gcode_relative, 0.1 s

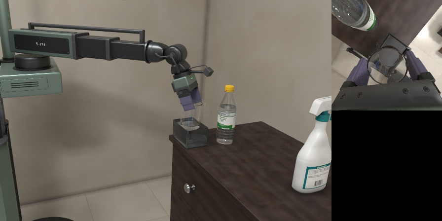R 557 -503 150, 27 -27 -92, -70 -71 0, 79. Base. Camera 28 -1470 504, 38 86 -33, 92 -39 3

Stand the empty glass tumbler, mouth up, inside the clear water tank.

G91 G1 X0.4 Y-0.4 Z-11.3 A0.5 B0.5 C0.0 S69.4
